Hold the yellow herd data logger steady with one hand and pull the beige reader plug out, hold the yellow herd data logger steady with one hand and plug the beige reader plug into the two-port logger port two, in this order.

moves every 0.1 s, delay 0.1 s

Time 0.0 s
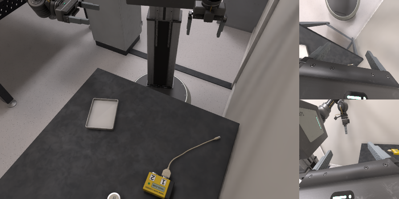C554 R443623446598507482483487402110e374655512 L552639435500600500599500487110e608541429

hold
R500501498 L497501499500499501500
R499502495501501501500 L492502497499497502496
R498505490502502502500 L483505494499493503500
R496509485502503503497e493490496 L473507491498489505496
R494512479503504504500e492487495 L465510488497486507500
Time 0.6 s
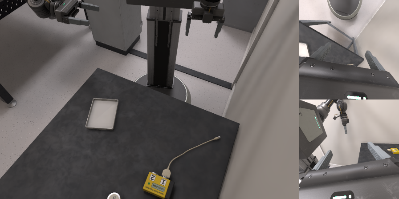C554 R443624444598508482483488402110e374654511 L549640434498600499600502491106e606542428

R493514476503504505500 L460511486497484508496
R494514474503505505500 L459512485497482508500
R495515474503505506497 L458513484498481508496
R495515474504505506500 L459513484498480508500e470512488
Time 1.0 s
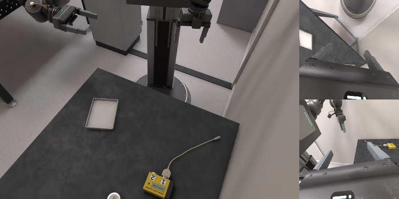C554 R441629436596514477479491403107e371649508 L535644429490599495599511511098e596546422

R495515474504505506500e492485490 L460514484499481508496e470512489
R494516474504506505500e492484492 L461514484499480508500
R494516475504506506500e495487490 L461513484499480508496
R495516476504505506500 L462514484500480508500
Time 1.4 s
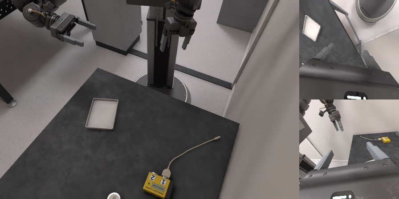C554 R439634426593522472473494404104e369644503 L519649423482598490591521535090e584551418

R496516475503505506496 L463514483500481508496
R496517475503505505500 L465515482501481508500
R496517475504506505495 L465515483502481508496
R496517476504506506500 L465515483502480508500
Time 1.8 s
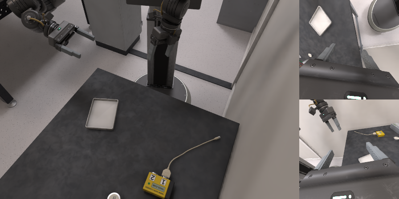C554 R437641416590530468467496406100e369643497 L505654417476596485577528557082e574558414

R496517476504505506500e499491485 L466514483503480508496
R496517476504505506500e499490485 L467515483503480508500
R496517476504505506497 L468515482503481509496
R497517476503506506500 L469516482503481509500
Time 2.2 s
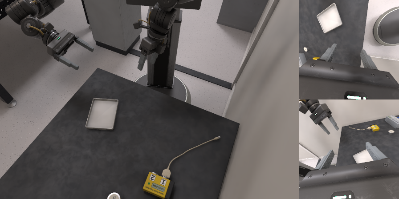C554 R435647407585538464461499408099e369640491 L492660411471594482556532576074e566566412

R497518476503505506500 L471515482504481509496
R497518477504505506500 L471516483504482510500
R498518477504505506497 L471516483504482510496
R498519477504506506500e506497484 L473516482504482511500
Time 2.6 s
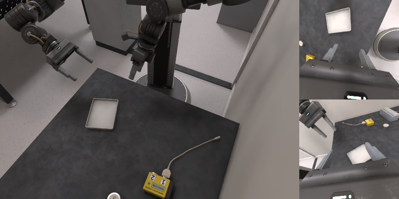C554 R434654398579546460455500410096e372640484 L481666404465591479532533589066e560576410

R498519477504506506500 L474515482504482511496
R497519478504505505500 L475516482504482512500
R498518478503505505497 L476516482504482512496
R498519478504505506500 L477516481504482512500
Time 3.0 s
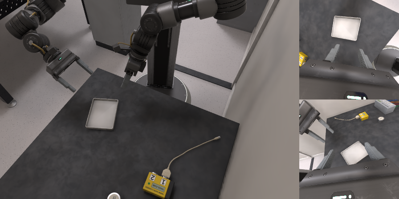C554 R433661389573554458449501414093e374639477 L470672397458587475505530595058e556586409

R499519478504506506500 L477516481504483512496
R499519479504505506500 L479516481503483513500
R499521479504505506500 L480516481502483514500
R499519479503505506500 L481515481502483514500
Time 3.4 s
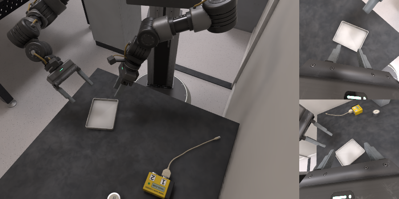C554 R432669381566561456444502417090e378639470 L461679390452582469479524595050e553598409

R500520479504506506497 L481515480502483514500
R500520480504506506500 L483515480501483514500
R500520480504505506500 L484516481501483514497
R500520481503505506500 L485515481500483514497
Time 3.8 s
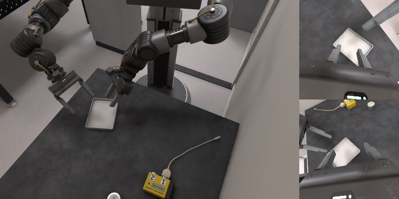C554 R432677373558568456438502422087e383639463 L454684382446574459455515588050e551610410

R501519482503505506500 L487514482500484513500
R501518484503505505500 L489513484499486512500
R500515486503504504500 L491511486499488511500
R500512489502503503500 L494509489498491508500
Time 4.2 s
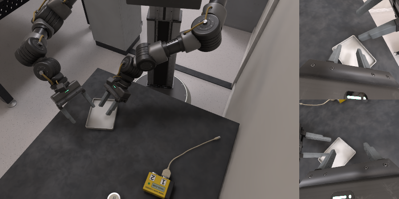C554 R432684366551574455433501426087e389638457 L449690375444565448435505576047e548621413

R500507492501502503500 L496505492498493506500
R501504496 L498502496
R501501499
L500500500
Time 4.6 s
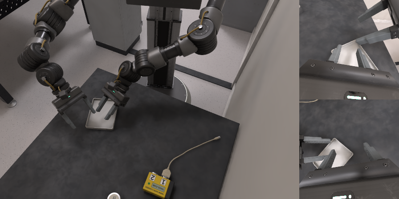C554 R432688363547576455431500428087e392638453 L447693372444559442428500569047e546626415

hold
hold
B501500501
B507500510
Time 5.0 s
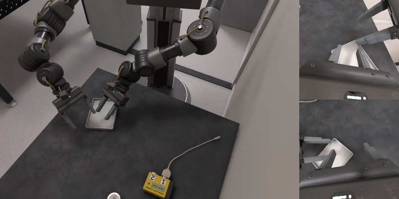C554 R432688363546576455431500428087e392638454 L447693372444559442428500569047e546626416

B517500525
R502501497 L502501498 B529501543
R503503495501500500500 B539502558
R504503495 L504503495 B546503568
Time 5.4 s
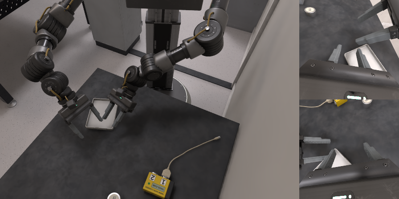C554 R445687349550576459437499422087e396638440 L459692359449559437422501563047e552626411

R503501497 B549503571
R502499500 B548503570
L500498502 B545503566
L500498502500499500500 B540502558
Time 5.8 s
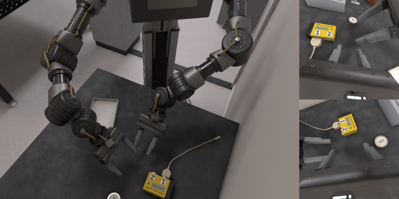C554 R482688317557577471454500411087e415638398 L494693330463559428411500546047e574626401

B531502544
R498499501 L499499501 B519501528
L497498503
R494496505 L495496505499501500500
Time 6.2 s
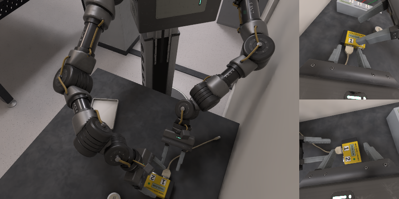C554 R506689303560577478465500406087e433638372 L516694317472559425406500535047e589626397

hold
R499499501
hold
hold
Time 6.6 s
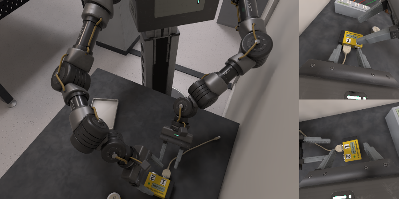C554 R504687304560576477464500407087e432638372 L514692319471559424407500536047e589626397

L500500500
hold
hold
hold
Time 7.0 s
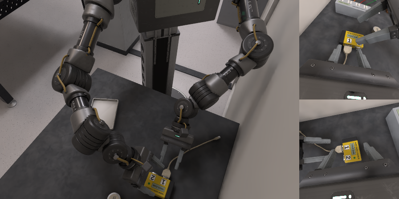C554 R504688304560576477464500407087e432638372 L514693318471559424407500536047e589626397

hold
R507504497 L500504500
R513509495500500500496 L500507500
R520515493 L499512500
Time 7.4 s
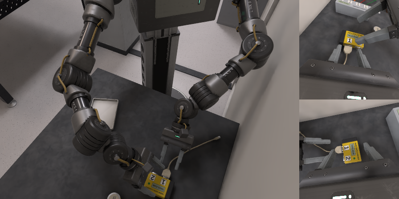C554 R505688304560577477464500407087e433638372 L515693318471559424407500536047e589626397

R523520491500501500493 L501513499
R523524491 L501513499
R521525491 L500510499
R515523494 L499506500
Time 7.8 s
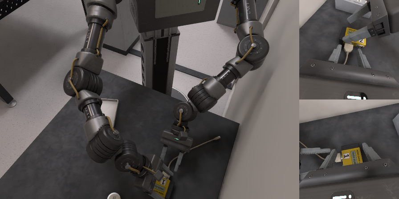C554 R514696300560576477464501407080e442639370 L515698318471559424407500536047e587629398

R510518496
R504510499
hold
R500500500
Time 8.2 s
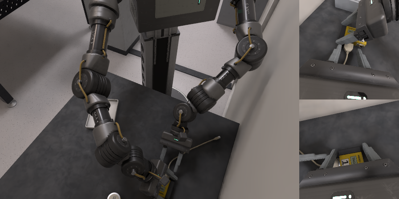C554 R517702299560576477464500407080e449640369 L514699318471559424407500536047e586630398

R500500500500500500460
R500500500500500500460
R500500500500500500460
R500500500500500501460
R500500500500500501490
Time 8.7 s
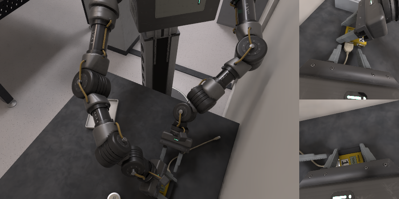C554 R517702299560576477464500407065e449640369 L514699318471559424407500536047e586630398

R500500500500500500490
R500500500500500500490
hold
hold
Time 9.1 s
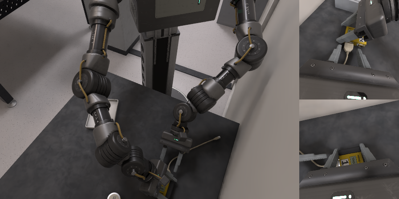C554 R517702299560577477464500407065e449640369 L514699318471559424407500536047e586630398

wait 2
R500503500 L499509492500500500496
R500506500 L497516486500499500460
R500507500 L497516487500499500460
R500508501 L498508494500499500469
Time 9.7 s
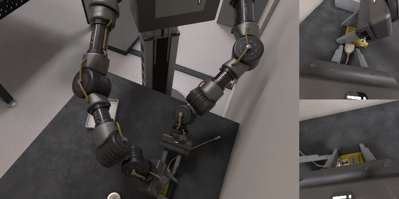C554 R517702299560577477464500407065e449640369 L514701316471559424407500536037e583632399

R501509502 L500506495501500500500
hold
hold
R501509501 L501503499
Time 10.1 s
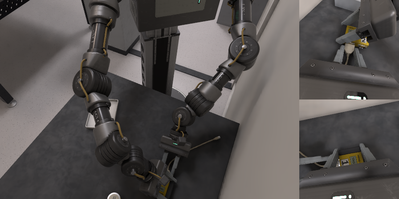C554 R517702298560576476464499407065e449640369 L513702315471558424407500536030e581633399

L502501502
R501509500501499500500 L503501504
R500509500 L503501505
L503501506
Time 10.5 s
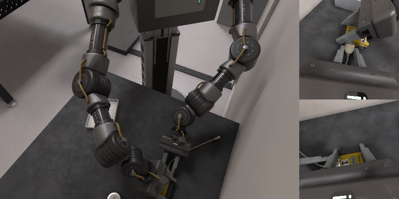C554 R517702298560576477464500407065e449640369 L513702315471558424407500535030e582633399

L503501506
L503501506
R500509501 L503501505
R501509501500500501500 L503501505
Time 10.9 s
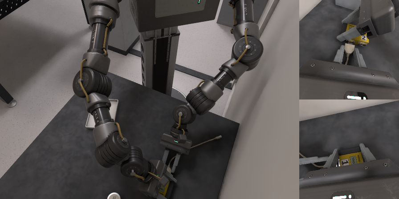C554 R517702298560576477464500407065e450639368 L514702318471559424406500535030e585633399

R501509502 L503501506
L503501506
L503501506
hold
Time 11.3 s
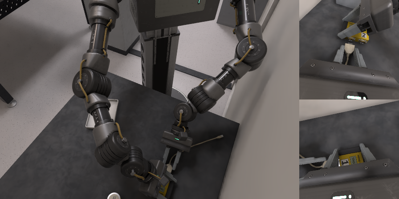C554 R517702298560576477464500407065e449640369 L516702320471559424406500535030e588632399

hold
hold
hold
hold
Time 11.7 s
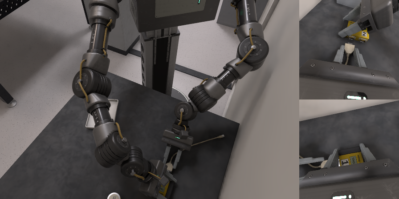C554 R517702298560576477464500407065e449640369 L516702321471559424406500535030e589632399

L500501499
L500502498
hold
L500501499
hold
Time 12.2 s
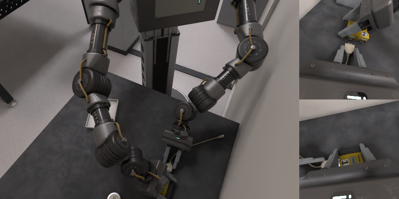C554 R517702298560576477464500407065e449640369 L516703321471559425407500536030e589632399

hold
hold
L494501501
L488501503
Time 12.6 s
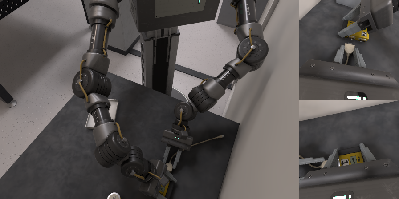C554 R517702298560576477464500407065e449640369 L516703321471559424406500535030e589632399

L481501505
L481500503
L480500501
L483500497
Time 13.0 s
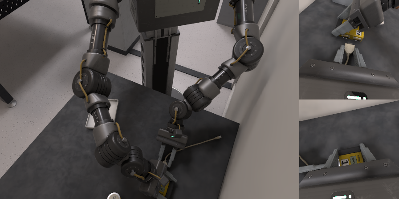C554 R517702298560576477464500407065e449640369 L510703323471559424407500536030e584633399

L487501495
L493501494
hold
hold
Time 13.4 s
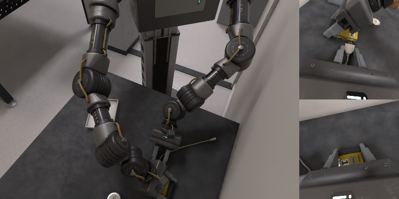C554 R517702298560576477464500407065e449640369 L505702322471559424406500535030e578634400

hold
hold
L499500497
R501509502500501501500 L498500495
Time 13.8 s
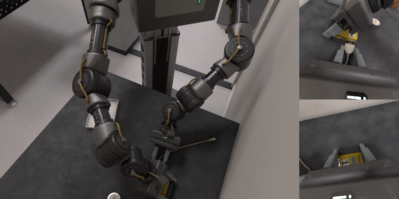C554 R517702298560576477464500407065e449640369 L505702321471559424406500535030e578634400

L497500494
R501509503500502501500 L498501494
R502509503501503501500 L498501493
R502509504501505501500 L498501491
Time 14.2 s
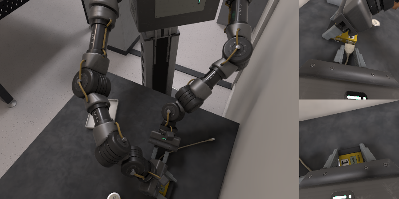C554 R517702298560576476463500407065e449640369 L504702320472559425406500535030e576634400

L497501491
R503509505502506500500 L497501490
R503509505502505500500 L497501491
R503509506502506500500 L497501490
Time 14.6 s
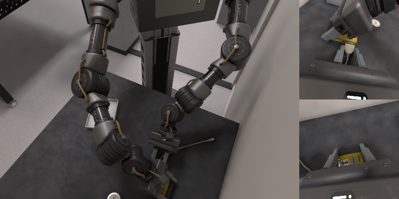C554 R517702298559576474461498408065e448641370 L504702319472560425407500536030e575634400

hold
hold
hold
R503509505503503500500 L498501493
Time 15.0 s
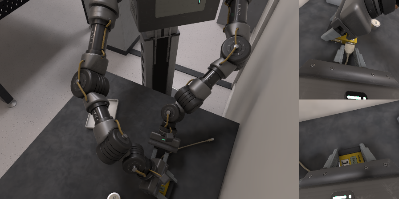C554 R517702298559576472460497408065e447642370 L504702319472560425407500536030e574633400

R502509504503501500500 L499501496
R502509503503498500500 L500501498
R501509502502496500500 L500501499
hold
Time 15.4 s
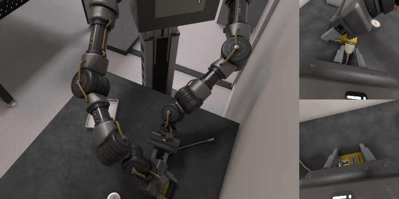C554 R517702298560576475461500408065e448641370 L504702319471559425406500535030e575633400

R500509502501497501500
hold
hold
hold
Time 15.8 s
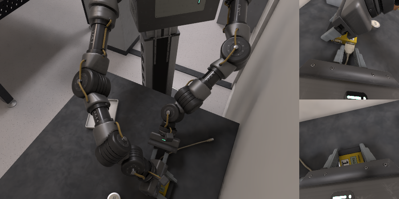C554 R517702298560576475462500407065e449640369 L504702319471559424406500535030e575634400

hold
R500505501501499501500
R500501500500500500510 L500501499500500500510
hold
R501500499
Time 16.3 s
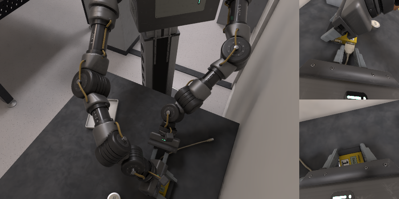C554 R517703298560576475462500408074e448641369 L504702319471559424406500535030e575634400

hold
R500498501500500500510 L501500500500500500511
R496494503 L502496504
R492486504500500499505 L504491509500500500504
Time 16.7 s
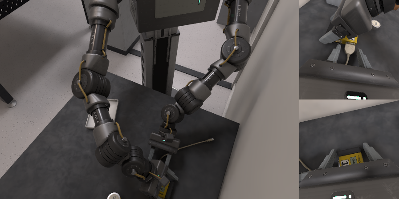C554 R518702298560576475462500407085e448641369 L504702318471559424406500535051e575634400

R488475505499500497500 L505483514
R487466506499500496504 L506478517500500500505
R486460506498500496500 L506472517
R488458505498500496500e478494503 L506471515
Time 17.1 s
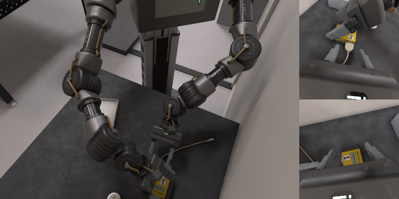C554 R513693300563573474462500408094e440640371 L506696324471559424406500535060e581631398

R491465504499500497500 L505474511
R495474502500499497500 L503481507
R497485501500499498500 L501489504
R499493500
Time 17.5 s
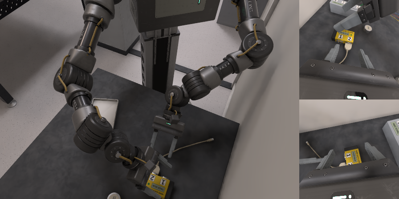C554 R510680301566570473462500407094e433638371 L507687328471558424406500535060e588626397

hold
hold
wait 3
L501500501
hold
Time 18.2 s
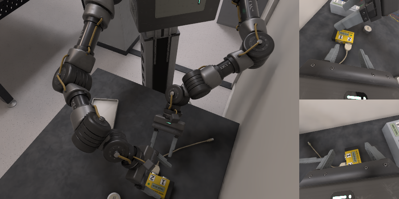C554 R510679301566570473462500407094e433637371 L507686328471559424406500535060e589625396

L501499501
hold
hold
hold
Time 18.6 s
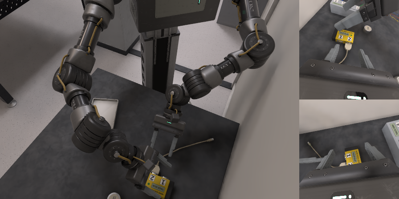C554 R510679301566570473462500407094e433637371 L507686328471559424406500535060e589625396

hold
L500500500
hold
hold
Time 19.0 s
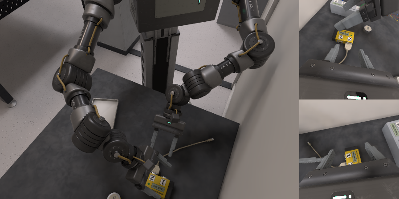C554 R510679301566570473462500407094e433637371 L507686328471559424406500535060e589625396

hold
hold
hold
hold
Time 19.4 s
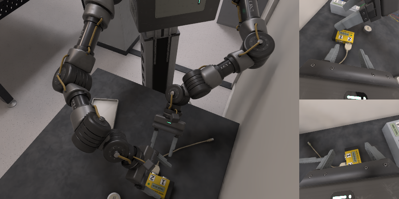C554 R510679301566570473462500407094e433637371 L507686328471559424406500535060e589625396

done
